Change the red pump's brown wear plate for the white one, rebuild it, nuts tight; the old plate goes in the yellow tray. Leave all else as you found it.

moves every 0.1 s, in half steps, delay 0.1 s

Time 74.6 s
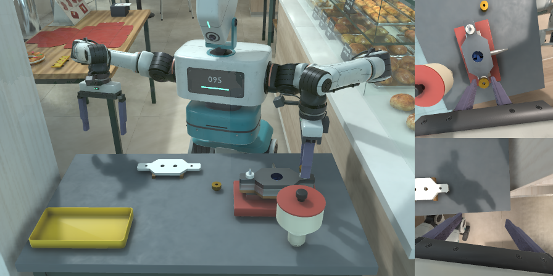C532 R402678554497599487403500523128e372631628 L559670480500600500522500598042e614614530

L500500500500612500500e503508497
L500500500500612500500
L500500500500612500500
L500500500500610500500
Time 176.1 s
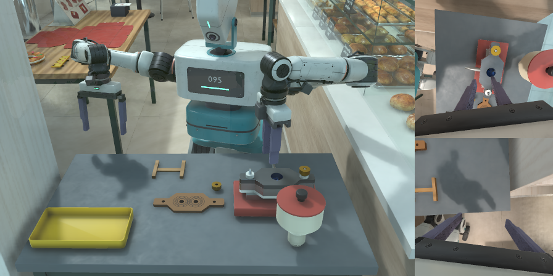C532 R402678554497599487403500523128e372631628 L532663488500600500531500405042e597611519

L438502518501464502500
L438504518501462502500
L438516518500462500500
L438530518500464500500
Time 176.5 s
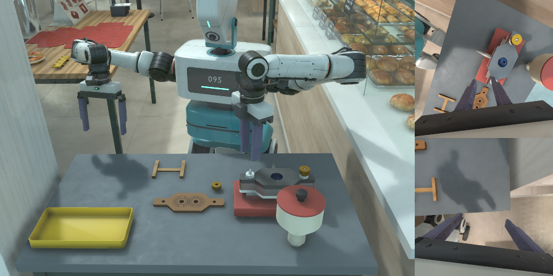C532 R402678554497599487403500523128e372631628 L519664492500600500556500417042e587608516

L438544518501464502500
L440552518499464503500e457498489
L442554517498466501500e455498490
L448552517500468500500e455502490
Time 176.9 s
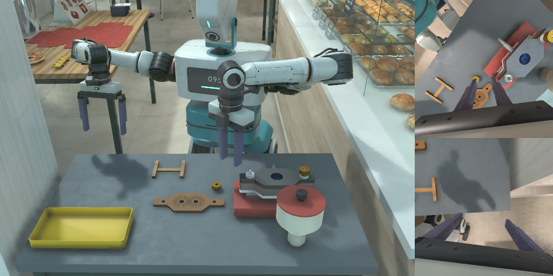C532 R402678554497599487403500523128e372631628 L505674496500600500576500435042e577608514

L461552511501476502500
L477548507501486502500
L489534505
L496522500
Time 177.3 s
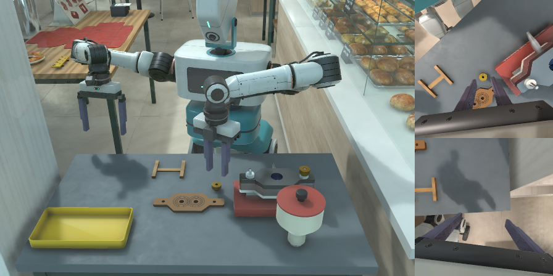C532 R402678554497599487403500523128e372631628 L498683499500600500585500447042e572609512

hold
L502504499
hold
hold
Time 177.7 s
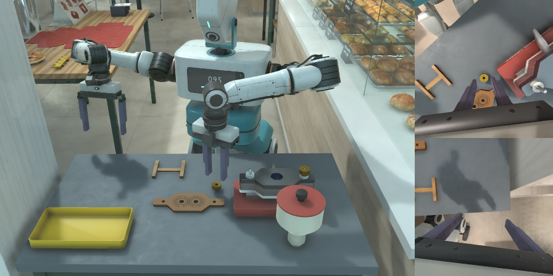C532 R402678554497599487403500523128e372631628 L498686498500600500585500448042e571611511

L500516500
L500532500
L500542500
L500544500
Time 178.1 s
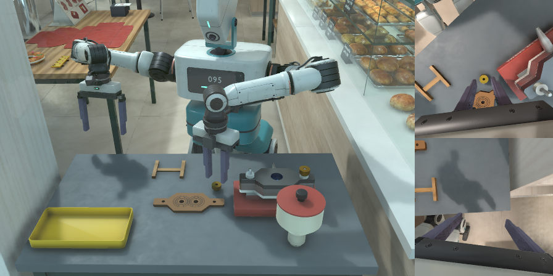C532 R402678554497599487403500523128e372631628 L498690499500600500585500448042e571612510

L501534502
L502520499
L500508500
hold
